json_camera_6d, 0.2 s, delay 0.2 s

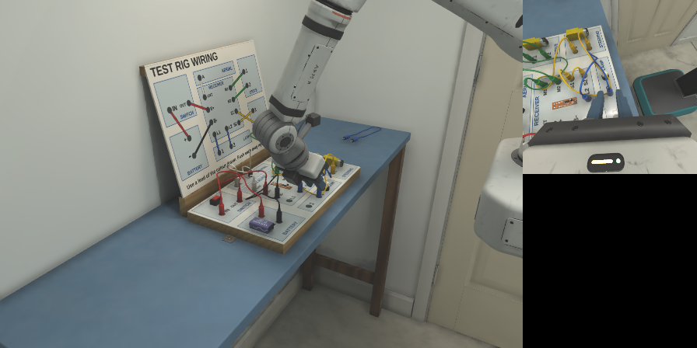R 126 21 1025, 45 46 76, 75 28 -60, 22. Base. Camera 1346, 0 -90 -43
{"arm": {"position": [0.126, 0.021, 1.025], "rotation": [0.491, -0.841, 0.225, 0.748, 0.275, -0.603], "gripper": 0.022}, "base": [0.000, 0.000, 0.000]}

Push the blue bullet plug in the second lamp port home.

{"arm": {"position": [0.131, 0.038, 1.042], "rotation": [0.491, -0.841, 0.226, 0.749, 0.276, -0.603], "gripper": 0.022}, "base": [0.000, 0.000, 0.000]}
